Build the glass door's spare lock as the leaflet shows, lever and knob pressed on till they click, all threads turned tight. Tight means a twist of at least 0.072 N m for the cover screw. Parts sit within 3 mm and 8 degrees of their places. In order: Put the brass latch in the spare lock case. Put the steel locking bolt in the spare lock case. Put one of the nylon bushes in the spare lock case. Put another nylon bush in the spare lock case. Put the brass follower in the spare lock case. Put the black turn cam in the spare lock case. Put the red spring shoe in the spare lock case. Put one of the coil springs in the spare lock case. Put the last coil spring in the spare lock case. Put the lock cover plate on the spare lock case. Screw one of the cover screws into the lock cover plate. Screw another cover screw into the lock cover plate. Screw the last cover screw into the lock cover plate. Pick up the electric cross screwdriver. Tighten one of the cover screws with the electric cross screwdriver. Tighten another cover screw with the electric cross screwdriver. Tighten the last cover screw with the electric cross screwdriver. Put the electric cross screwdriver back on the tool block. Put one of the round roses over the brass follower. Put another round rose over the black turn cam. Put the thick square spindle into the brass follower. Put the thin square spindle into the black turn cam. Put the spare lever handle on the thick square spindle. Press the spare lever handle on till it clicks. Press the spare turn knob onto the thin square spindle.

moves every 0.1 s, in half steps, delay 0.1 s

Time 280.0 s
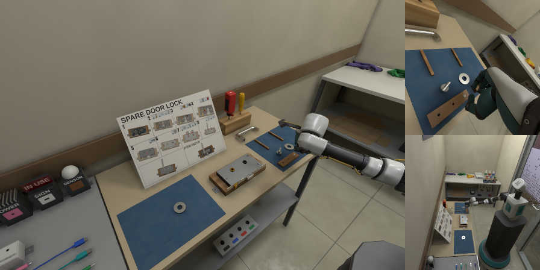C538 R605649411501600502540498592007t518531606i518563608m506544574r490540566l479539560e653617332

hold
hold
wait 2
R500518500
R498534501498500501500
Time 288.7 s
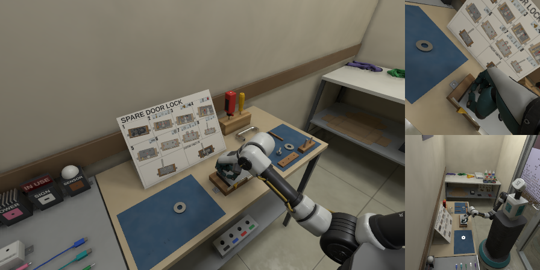C538 R523652372500600496423503564000t517536606i519555608m506544568r490542561l479541555e589632303

R499502498
hold
hold
R499502498
hold
R500504497t501502499
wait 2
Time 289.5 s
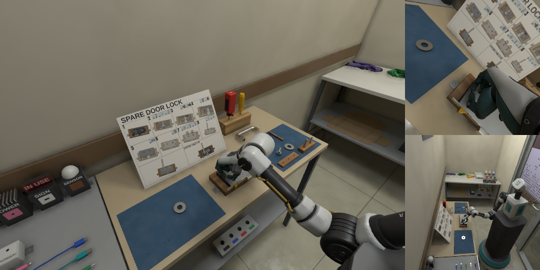C538 R523652372500600496423503564000t518536606i519555608m506544568r490542561l479541555e589632303

hold
R499502498
hold
hold
R500502500
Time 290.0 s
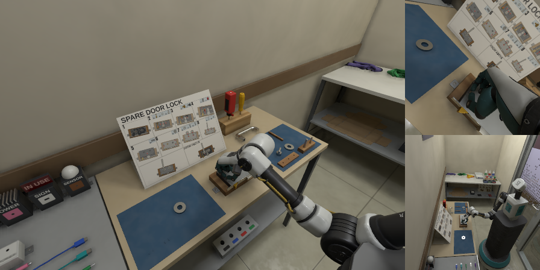C538 R523652372500600496423502564000t518535606i519555608m506544568r490542561l479541555e589632303

R500504497
R500504497
R499500498
hold
hold
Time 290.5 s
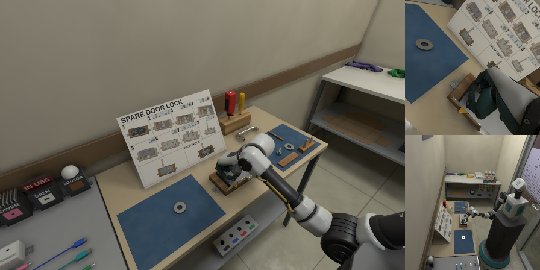C538 R523652372500600496423503564000t518535607i519554608m506544568r490542561l479541555e589632303

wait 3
Ri500498499
Rt500501500i500499500
Rt500499500i500501500
Rt500497500i500504500
R500502497t500494501i499506500
R500502497t500496500i499507500m500500503r500500502l500500502
Rt500499500m500499505r500499503
Rr500498503
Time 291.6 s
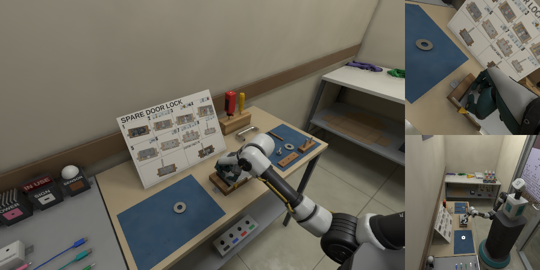C538 R523652372500600496423502564006t518530607i518560608m506544568r490542561l479540555e589632303

Rm500500502r500499503l500500502
R499494498m500500502
R500488497
R500484497r500500501l500499501
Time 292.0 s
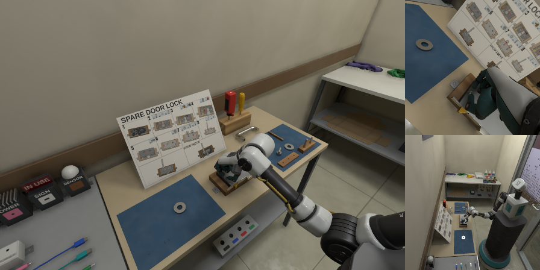C538 R523652372500600496423503564007t518531607i518562608m506543573r490540565l478540558e589632303

R499482498
R499470498
R499460498l501499501
R499460498
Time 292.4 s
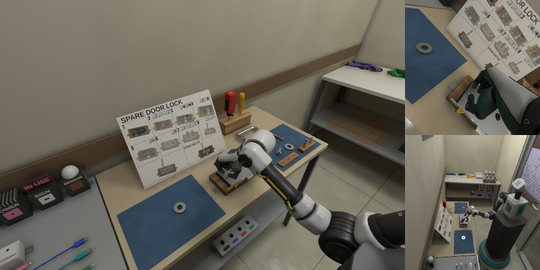C538 R523648372500600496423503564006t518531607i518562608m506543574r490540566l478539559e588631304

R500472497
R500486497
hold
hold
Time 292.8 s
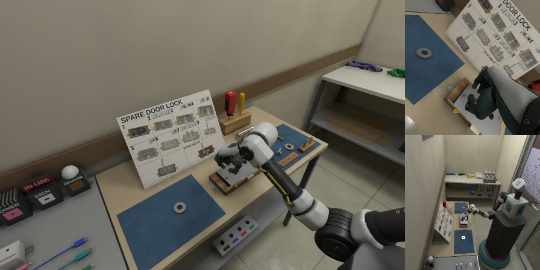C538 R523641372500600497423502564006t518531607i518562608m506543574r490540566l479539560e586630305

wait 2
Rt500499501i499502502m500500501
Rt500493509i499510511m499501512
Rt500477517i500525518m499510532
Rt499465516i504536514m498538547
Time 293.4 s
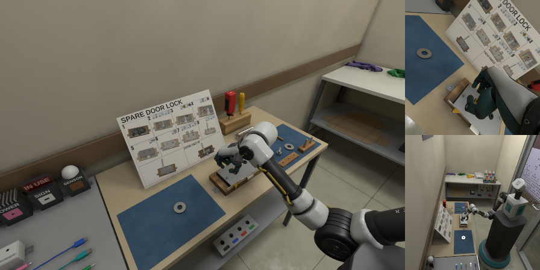C538 R522641372500600496423502564021t518523617i517575620m505544588r490540566l479539560e586630305

Rt500466507i504528505m501560537
Rt497479500i505516499m501547518
Rt498490497i504506498m502530502
Rt498496499
